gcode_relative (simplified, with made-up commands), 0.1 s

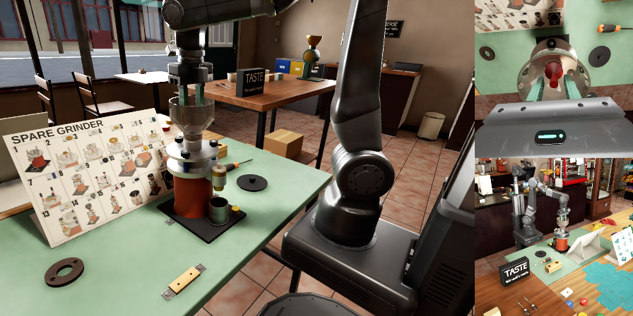R 474 152 325, 0 0 -100, 0 -100 0, 40. Base. Camera -53 606 515, 56 -71 -43, -77 -64 5

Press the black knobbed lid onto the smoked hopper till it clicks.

G91 G1 X-0.2 Y0.3 Z5.4
